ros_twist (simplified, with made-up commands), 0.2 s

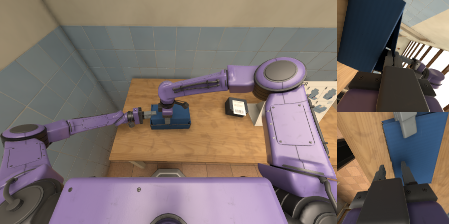R 438 4 140, -6 0 -100, 100 0 -6, 46. L 483 85 110, 19 -98 -11, 31 -4 95, 7. Base. Head 0 57. Camera 121 0 700, 54 0 -84, 0 -100 0

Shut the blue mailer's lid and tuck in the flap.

right_twist: {linear: {x: 0.000, y: 0.000, z: -0.009}, angular: {x: 0.00, y: 0.00, z: 0.00}}
right_gripper: {position: 0.046}
left_twist: {linear: {x: 0.000, y: 0.000, z: 0.000}, angular: {x: 0.00, y: 0.00, z: 0.00}}
left_gripper: {position: 0.000}
cmd_vel: {linear: {x: 0.000, y: 0.000}, angular: {z: 0.00}}
head: {pan: 0.00, tilt: 0.00}
